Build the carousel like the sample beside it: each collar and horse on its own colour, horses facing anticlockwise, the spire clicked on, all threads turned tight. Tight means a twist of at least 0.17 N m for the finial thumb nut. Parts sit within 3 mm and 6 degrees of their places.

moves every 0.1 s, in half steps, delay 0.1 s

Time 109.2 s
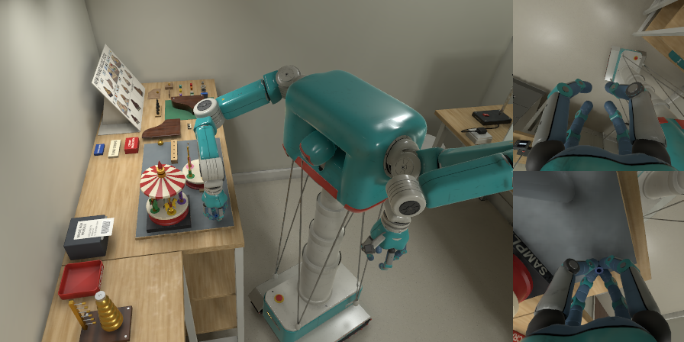C541 R463741471501600499554499416007t500490623i511500623m500511623r490500623e453683543 L574690391499600501400499505030t500522623i522500623m500479623r478500623e642610394

R495410556500498500500 L502496502
R494418572
R491428581500498500500
R486434587500496500500
R482438593
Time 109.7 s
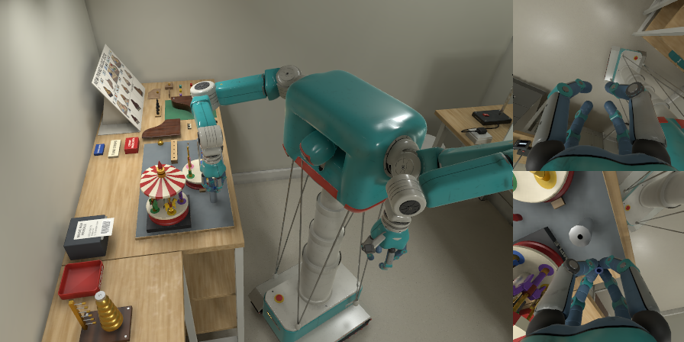C541 R461719487501600499556499417007t500490623i511500623m500511623r490500623e449672558 L574689391499600501400499505030t500522623i522500623m500479623r478500623e643610394

R479442595502498500500
R477446594502496500500
R475448594
R473450596500498500500
R469452596500498500500
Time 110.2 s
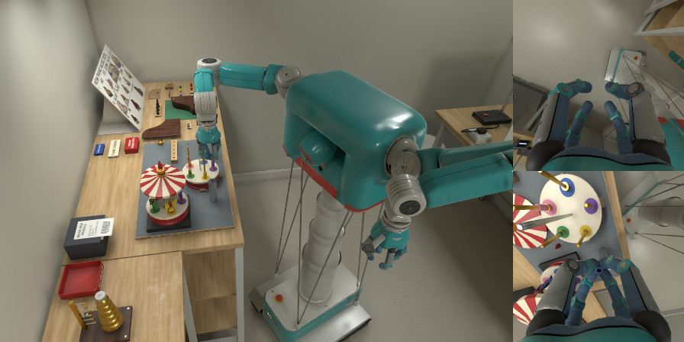C541 R455704512500600499559499419007t500490623i511500623m500511623r490500623e453660584 L574689391499600502400499505030t500522623i522500623m500479623r478500623e643610394

R465458593
R464466589500498500500
R469490572
R477516552502498500500
R485544529
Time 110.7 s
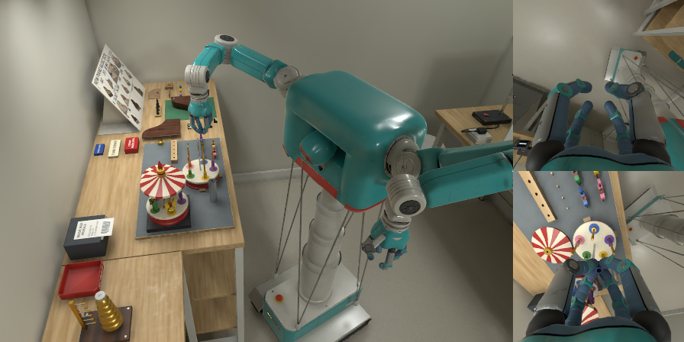C541 R447695536500600499560499420007t500490623i511500623m500511623r490500623e466647606 L574689391499600501400499505030t500522623i522500623m500479623r478500623e643610394

R495560510500500500500
R500552502
R502532500
R502512500
R502502500
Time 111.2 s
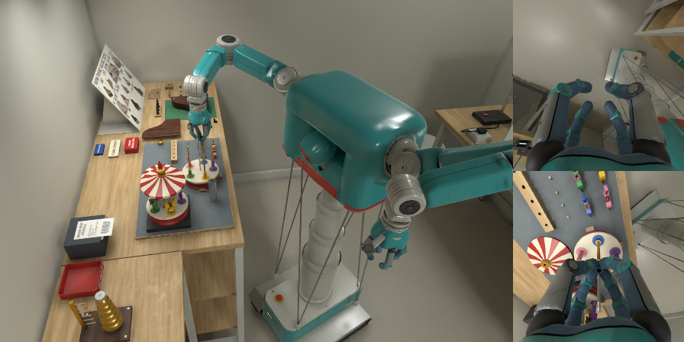C541 R445708540500600499561499420007t500490623i511500623m500511623r490500623e468650609 L574689391499600501400499505030t500522623i522500623m500479623r478500623e643610394

hold
hold
hold
hold
R498498500
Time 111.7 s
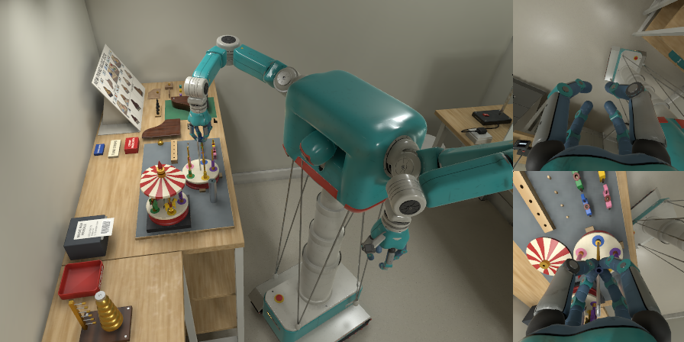C541 R445708540500600499561499420007t500490623i511500623m500511623r490500623e468650609 L574689391499600501400499505030t500522623i522500623m500479623r478500623e643610394

Ri491499495m501492496r507499496
hold
hold
Ri492499496m501492496r508499496
R500500500500500498500
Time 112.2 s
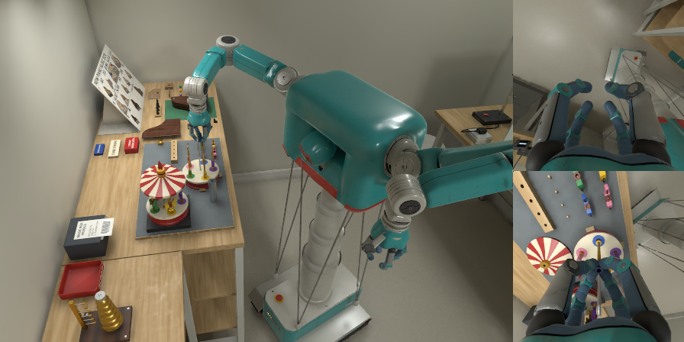C541 R444708540500600499561499420007t500490623i510500623m500511623r490500623e467650609 L574689391499600501400499505030t500522623i522500623m500479623r478500623e643610394

R500502498
R502506500
R502506502
R502506502
R500506500i492499496r508499496
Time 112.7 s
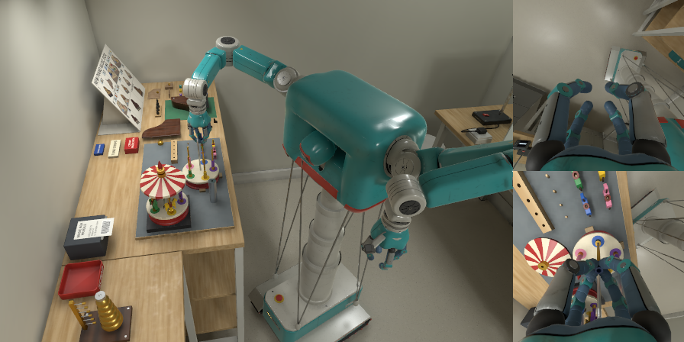C541 R444710539501600500561499420007t500490623i510500623m500511623r490500623e467651608 L574689391499600501400499505030t500522623i522500623m500479623r478500623e643610394

R500506500i492499496r508499496
R500504500i492499496r508499496
Ri492499496r508499496
Ri492499496r508499496
Ri492499496r508499496
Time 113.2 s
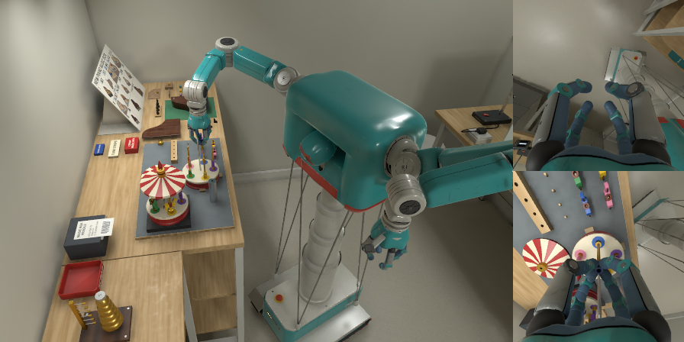C541 R444712539501600499561499420007t500490623i510500623m500511623r490500623e467652608 L574689391499600501400499505030t500522623i522500623m500479623r478500623e643610394

Ri492499496r508499496
R502506500i492499496r508499496
R502520502i492499496r508499496
R500534502i492499496r508499496
R500544500i492499496r508499496
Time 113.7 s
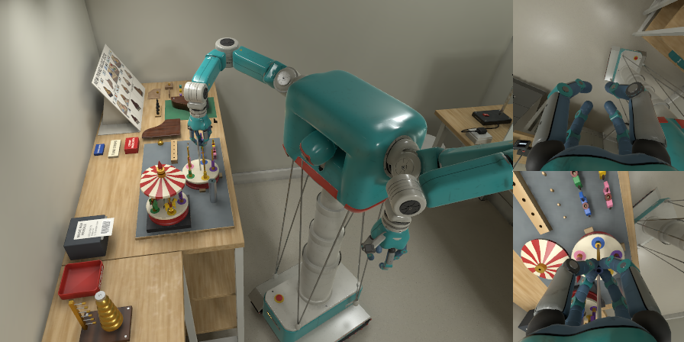C541 R445714539501600500561499420007t500490623i510500623m500511623r490500623e467653608 L574689391499600501400499505030t500522623i522500623m500479623r478500623e643610394

R502552500i492499496r508499496
R502554502i492498496r508498496
R500548500i492498496r508498496
R500538500i492498496r508498496
R500524500i492498496r508498496e496506496
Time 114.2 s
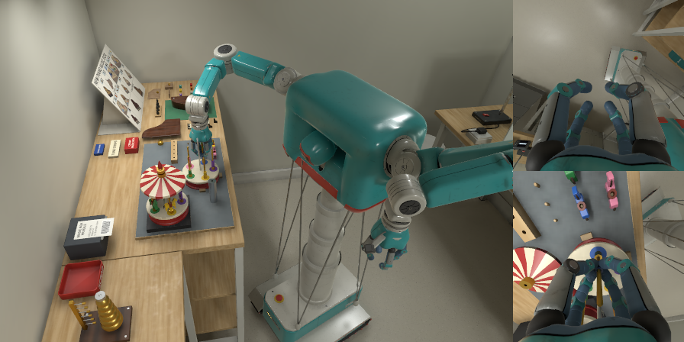C541 R444728539501600499561499420007t500490623i510500623m500511623r490500623e466660607 L574689391499600501400499505030t500522623i522500623m500479623r478500623e643610394

Ri492498496r508498496
R500498502i492498496r508498496
R502498502i492498496r508498496
Ri492498496r508498496
Ri492498496r508498496
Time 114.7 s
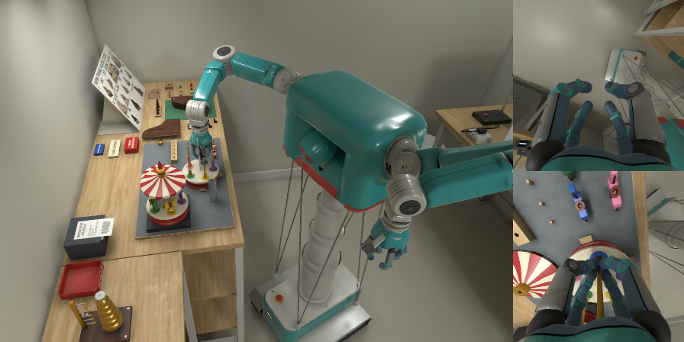C541 R444731540501600499561499420007t500490623i511500623m500511623r490500623e466660607 L574689391499600501400499505030t500522623i522500623m500479623r478500623e643610394

Rt500505498i494499497m500494497r506499497
Rt500502499i498500499m500498499r502500499
R500496500t500499500i501500500m500501500r499500500
Rt500498500i502500500m500502500r498500500
R500498500t500496500i503500500m500503500r497500500
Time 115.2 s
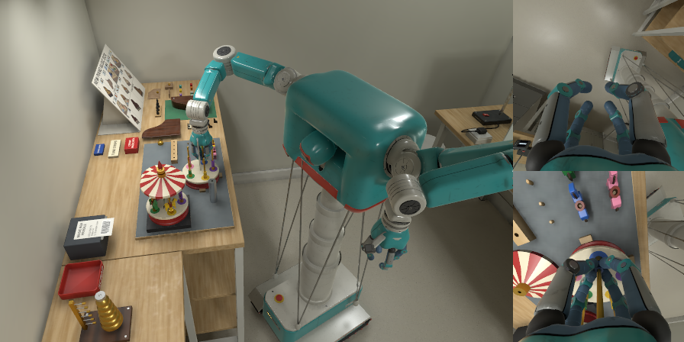C541 R444731540501600499561499420009t500490623i511500623m500512623r489500623e466660607 L574689391499600501400499505030t500522623i522500623m500479623r478500623e643610394

Rt500496500i504500500m500504500r496500500
R502494500t500491500i509500500m500509500r491500500
R502482500t500492500r491500500
R500464500
R500438500
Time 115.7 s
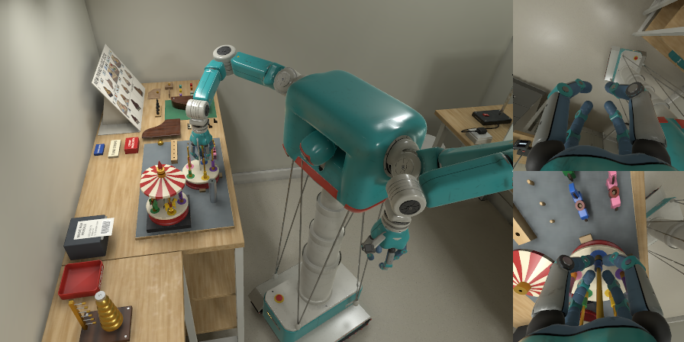C541 R444729539501600499561499420024t500481623i519500623m500519623r482500623e466659607 L574689391499600501400499505030t500522623i522500623m500479623r478500623e643610394

R500416500
R500410502
R502422504500498500500
R508454521500494498500
R516484540500490500500
